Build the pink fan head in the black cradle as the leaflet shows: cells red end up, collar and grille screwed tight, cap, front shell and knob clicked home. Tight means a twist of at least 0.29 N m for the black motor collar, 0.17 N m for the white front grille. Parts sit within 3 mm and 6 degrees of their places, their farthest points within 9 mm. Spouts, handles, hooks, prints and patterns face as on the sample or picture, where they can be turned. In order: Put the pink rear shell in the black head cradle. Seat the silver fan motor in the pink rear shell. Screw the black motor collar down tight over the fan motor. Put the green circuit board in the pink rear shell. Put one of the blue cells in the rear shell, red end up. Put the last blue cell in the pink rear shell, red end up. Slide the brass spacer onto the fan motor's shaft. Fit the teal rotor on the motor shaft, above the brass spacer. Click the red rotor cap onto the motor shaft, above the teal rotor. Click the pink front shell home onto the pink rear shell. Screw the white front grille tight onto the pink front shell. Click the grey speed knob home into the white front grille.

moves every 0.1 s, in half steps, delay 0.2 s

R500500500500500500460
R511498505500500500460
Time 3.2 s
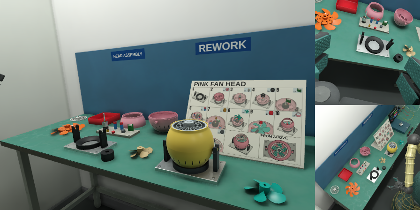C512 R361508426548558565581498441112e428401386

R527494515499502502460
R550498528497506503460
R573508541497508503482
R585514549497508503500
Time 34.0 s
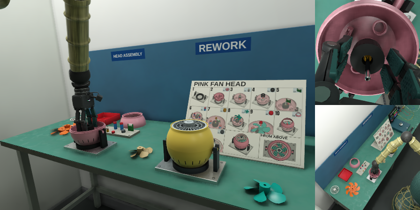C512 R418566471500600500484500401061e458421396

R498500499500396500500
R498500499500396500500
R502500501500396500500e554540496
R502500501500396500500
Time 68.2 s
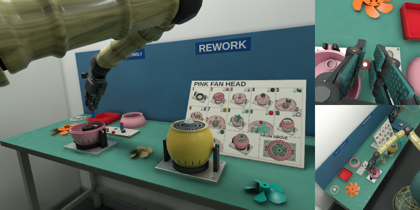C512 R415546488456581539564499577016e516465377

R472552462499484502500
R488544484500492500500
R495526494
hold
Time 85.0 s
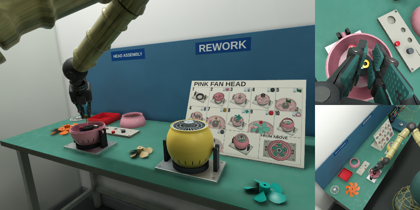C512 R418550471485582556597500525013e507441374

R500500500
R500502500
R500512500
R500524500
R500536500
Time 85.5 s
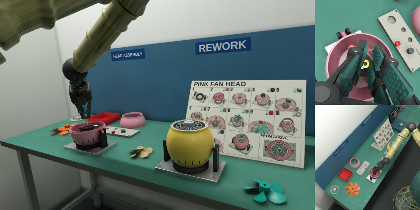C512 R418550471485582556597500525013e507441374

R500538500
R498530499
R498520499
R500510500
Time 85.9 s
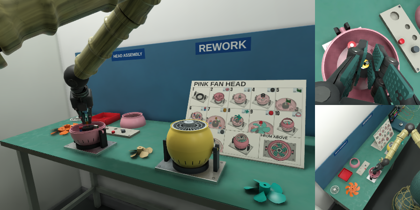C512 R418558471485582555597500525013e508447377

hold
hold
R500500500500500500510
R500500500500500500509
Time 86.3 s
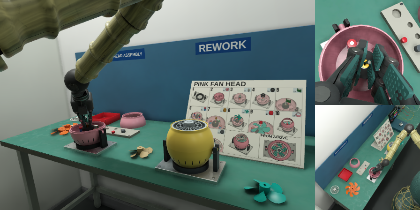C512 R418560471485582556597500525013e509448378

hold
hold
hold
hold
hold
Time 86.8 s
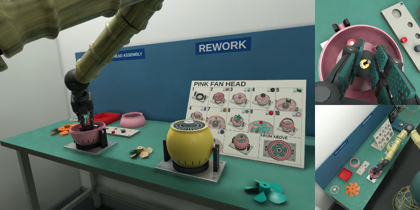C512 R418560471485582555597500525023e509448378

hold
hold
R498480499
R501456498
R511434493500504500500
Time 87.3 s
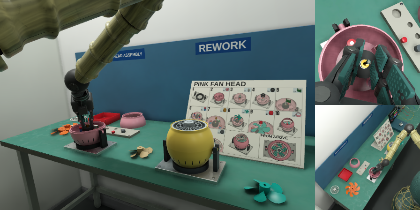C512 R418559471485582555597500525022e508447377

R524424482500510500515
R548434465500518500500
R572454451498526499500
R584468444498530501500e541484421
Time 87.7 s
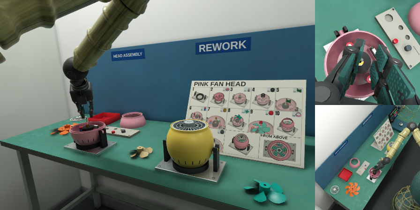C512 R422545469488582556598500520034e510436367

R587476443498530501500e542490419
R587480443498530499500e537490421
R585482442498532499500e533492420
R587484441498532499500e531496420
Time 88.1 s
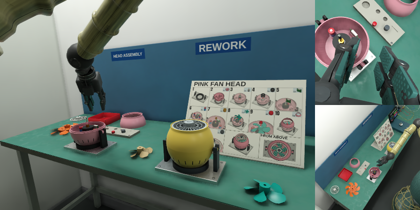C512 R440538457500582557600501498037e519433349

R589488442498532499500e529498419
R589490442498532499500e527500420
R587492441496532499500e525504420
R588492439496532499500e522508421
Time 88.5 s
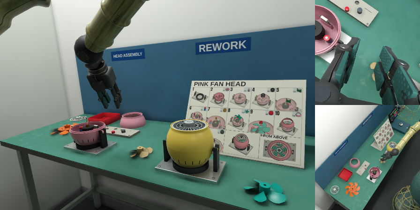C512 R460534444513583555597502475037e526433330

R588494439498534499500
R590496440498534499500
R589496442498532499500
R587500441498532499500
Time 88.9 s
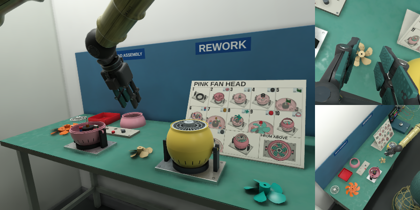C512 R479533430525583549588502452037e532436312

R590502440498532499500
R590502440498534499500
R590504440498534499500
R587506441496532499500e513540431
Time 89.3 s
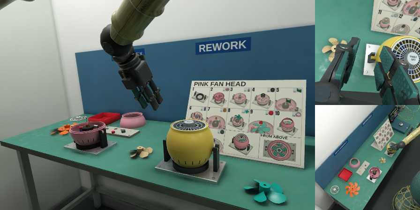C512 R499532417535584541574502433037e535441294

R587508441498532501500e508540431
R590512440498534501500e507540435
R590514440498532499500
R587518441498532499500
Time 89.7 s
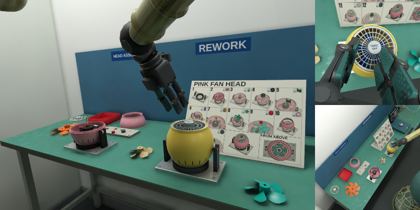C512 R518534404543585531556502417037e537451278

R587522441498532499500
R587526443498532499500
R585532442498532499500
R582538444498532499500
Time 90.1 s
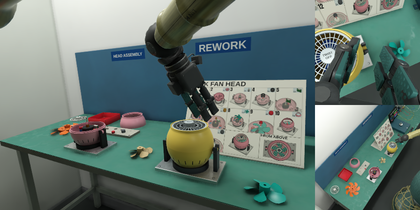C512 R537538391548586519535501406037e538461265

R580544445498530499500
R576556450498528499500
R568566454500524500500
R555576463500520500500
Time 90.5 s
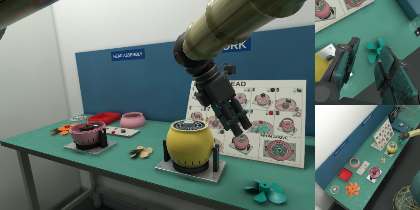C512 R555547379551586507513501401037e538470257

R540582471499516498500
R522572482499510498500
R508552494
R501526498
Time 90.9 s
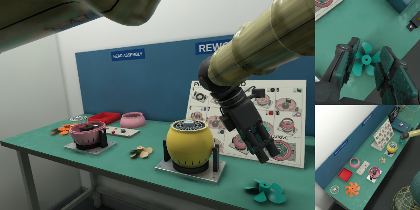C512 R566564371551586500499500400037e539475257

hold
hold
hold
hold
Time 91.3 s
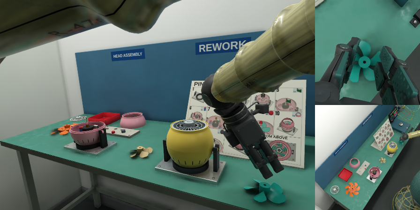C512 R567569370551586500498500400037e539475258

hold
R499496502
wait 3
R502514499
R505530497
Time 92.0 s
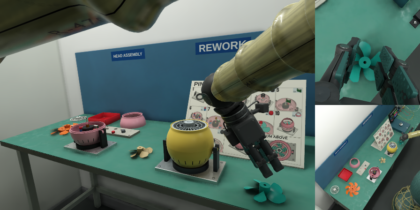C512 R567568371551586500499500400037e539475259

R503540497
R499540498
R498532499
R498522499
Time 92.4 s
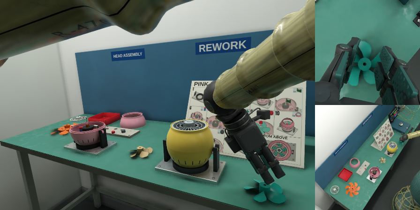C512 R568575370551586499498500400037e540476261

R498510499
hold
hold
R499498502500500500463
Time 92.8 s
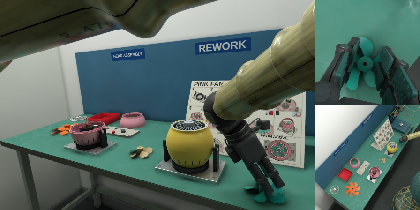C512 R568579370551586499499500400037e541476262

hold
hold
R498500499
hold
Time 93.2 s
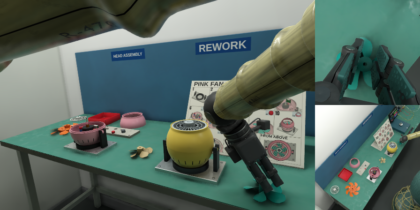C512 R568579370551586500499500400025e541476262

hold
R498480499
R498458501
R499428502
R498408501e489504467
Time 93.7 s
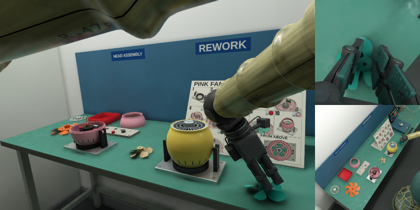C512 R568575370551586500499500400025e540476260

R495398503
R489400507
R473404519498496499500
R455412532498492499500
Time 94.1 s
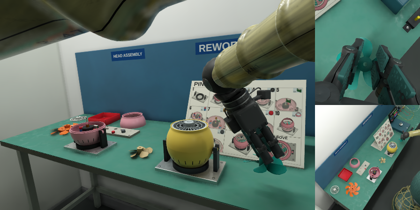C512 R567554371551586500499501400025e538476254

R441426543500490500500
R431440548500488500500
R425452552500488500500
R420462555500488500500
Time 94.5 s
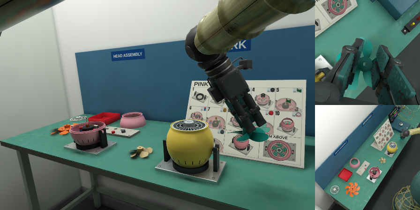C512 R555538379551586504506500400025e538466259

R417468558500486500500
R415474558499484502500
R415480558499484502500
R415486560500486500500e494450575
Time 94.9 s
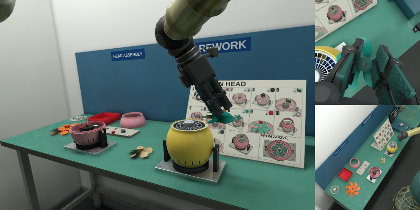C512 R537530392551586508516500401025e537451273

R414488562500486500500e492456579
R413492559501486502500
R413494559501486502500
R413496559500484500500
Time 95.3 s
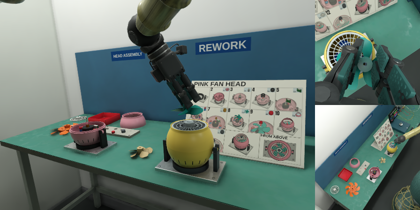C512 R518528405550586514527500404025e535441291

R414498562500484500500
R414500562502484501500
R415502560501486502500
R415502560499486502500e474480590
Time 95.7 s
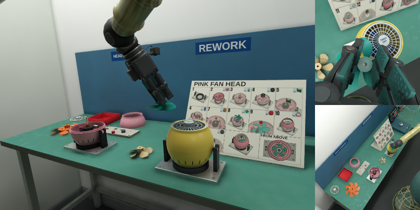C512 R499527418548586519538500407025e529431311

R414504562500484500500
R414508562502484501500
R415508560502486501500
R415508560501486502500
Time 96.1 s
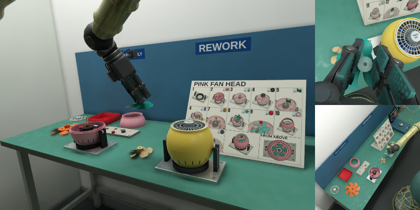C512 R480528431546586524548500412025e522427332

R415510560499484502500
R415512558500484500500
R415510560502486501500e458504583
R415512560502486501500
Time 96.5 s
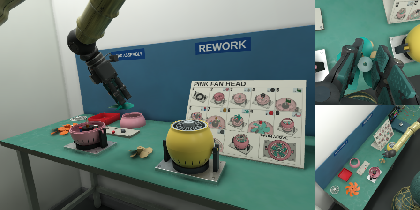C512 R461531443542586529557500418025e512424351

R415516560502484501500
R415518558500484500500
R415516558500486500500
R417520558502486501500
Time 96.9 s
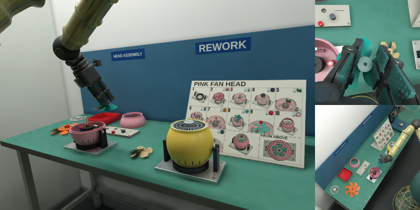C512 R442534456539586533566500425025e501426369

R420524557502484501500
R425524552500486500500
R442524541500490500500
R460520528502492501500
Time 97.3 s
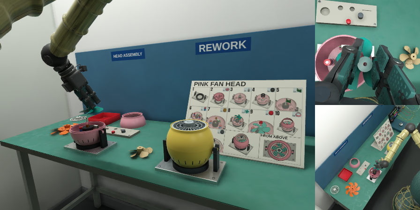C512 R424539468535586537573499432025e488429385

R482512511
hold
hold
R500500500
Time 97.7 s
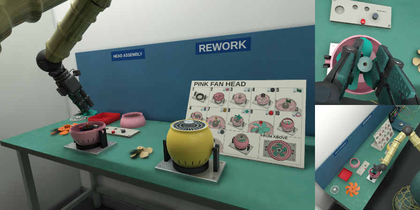C512 R419542472534586539575500434025e485432389

R499500502
hold
hold
hold
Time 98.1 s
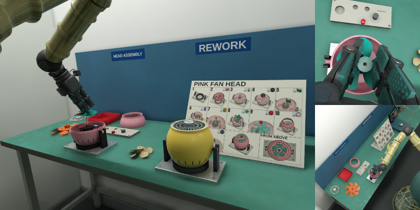C512 R419542472534586539575500434025e485432389

R500500500
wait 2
R500508500
R500514500
R500516500
R500514500
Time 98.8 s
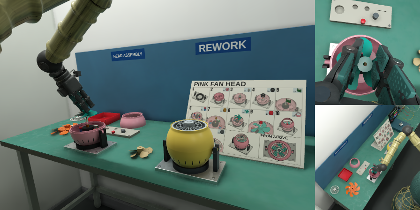C512 R419544472534586539575500434025e485433390

R500510500
hold
hold
hold
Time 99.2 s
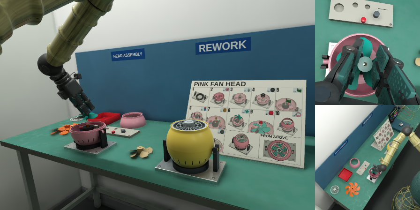C512 R419546472534586539575500434025e484434391

hold
R500516500
R500532500e505524512
R500534500
R500526500
R500512500
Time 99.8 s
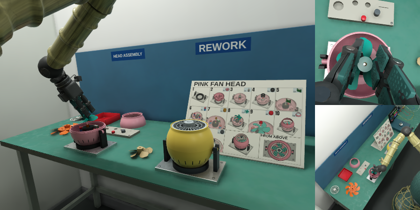C512 R419550472534586539575500434025e485437393

hold
hold
R500500500500500500511
hold
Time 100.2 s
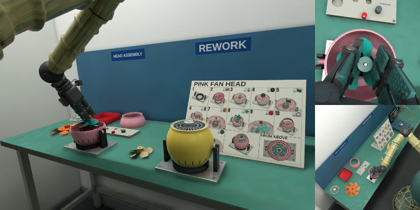C512 R419553472534586539575500434025e485438393

hold
R500500500
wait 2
R499482502
R504468507497498503492
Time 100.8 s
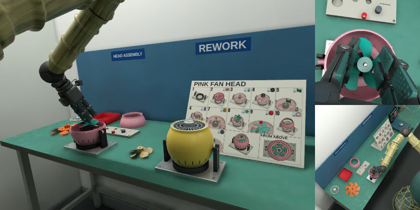C512 R419553472534586539575500434036e485438393

R517468528489496509500
R528478551481492515500
R536494566477490520500
R536508567477490520500
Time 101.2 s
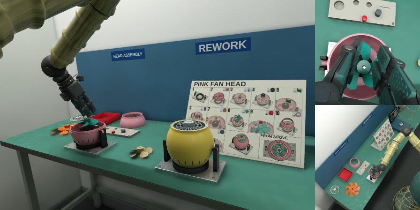C512 R421547476529589534577500436028e489439390

R536518566475488520500
R536528566475488520500
R536544566476490518500
R534556561476490516500
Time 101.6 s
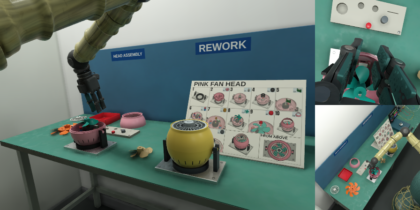C512 R429549491513598518582500443028e494453394

R525566547482492511500
R517574534488494507500
R511564520494496505500
R504544507
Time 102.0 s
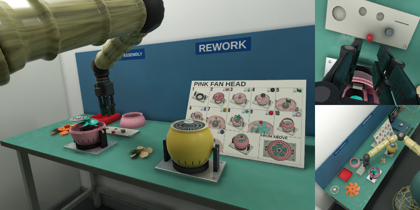C512 R436563503501600502585500448028e492471402

R500520500
hold
R500500500
hold
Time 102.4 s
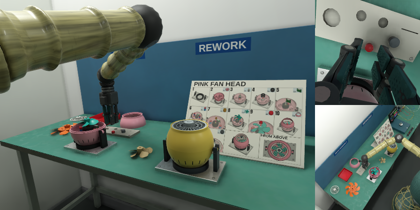C512 R437571504500600500586500449028e492475403

hold
hold
R496498499
hold
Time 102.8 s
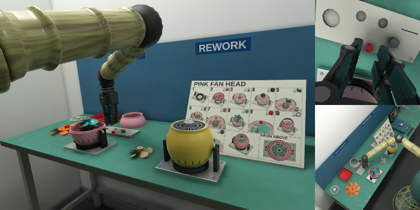C512 R437571504500600500586500449028e492475403

hold
R501500498
hold
hold
R502516499
